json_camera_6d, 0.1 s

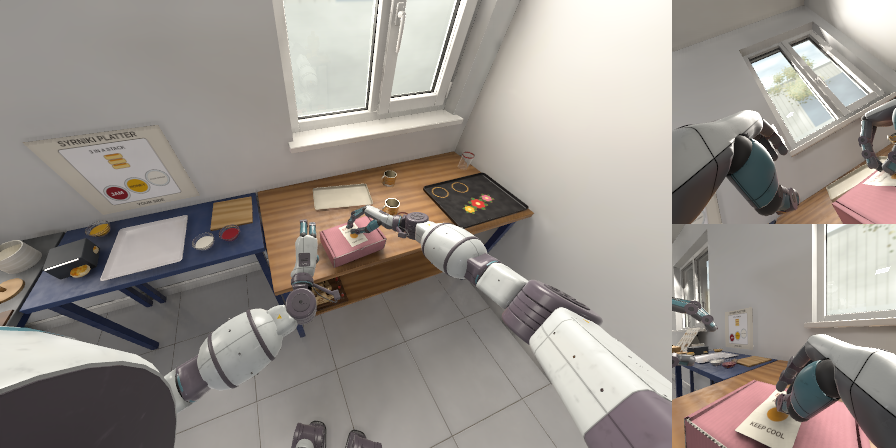R 69 17 932, -75 48 46, -49 -86 11, 4, tips 21 47 153, 30 71 155, 6 71 154. L -89 47 790, -5 -31 95, 4 95 31, 60, tips 21 -18 153, 30 -98 155, 6 -98 155. Base. Head 11 48. Camera 802, 0 -66 -75
{"right": {"position": [0.069, 0.017, 0.932], "rotation": [-0.453, 0.142, -0.880, -0.490, -0.864, 0.112], "gripper": 0.004, "thumb": [0.021, 0.047, 0.153], "index": [0.030, 0.071, 0.155], "middle": [0.006, 0.071, 0.154]}, "left": {"position": [-0.089, 0.047, 0.790], "rotation": [0.998, -0.058, 0.038, 0.043, 0.949, 0.313], "gripper": 0.060, "thumb": [0.021, -0.018, 0.153], "index": [0.030, -0.098, 0.155], "middle": [0.006, -0.098, 0.155]}, "base": [0.000, 0.000, 0.000], "head": [0.184, 0.844]}

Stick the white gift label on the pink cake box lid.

{"right": {"position": [0.072, 0.032, 0.932], "rotation": [-0.454, 0.135, -0.880, -0.494, -0.861, 0.123], "gripper": 0.030, "thumb": [0.017, 0.021, 0.156], "index": [0.030, 0.071, 0.155], "middle": [0.006, 0.070, 0.154]}, "left": {"position": [-0.089, 0.047, 0.791], "rotation": [0.998, -0.058, 0.039, 0.043, 0.949, 0.312], "gripper": 0.060, "thumb": [0.021, -0.018, 0.153], "index": [0.030, -0.097, 0.155], "middle": [0.006, -0.098, 0.155]}, "base": [0.000, 0.000, 0.000], "head": [0.185, 0.844]}
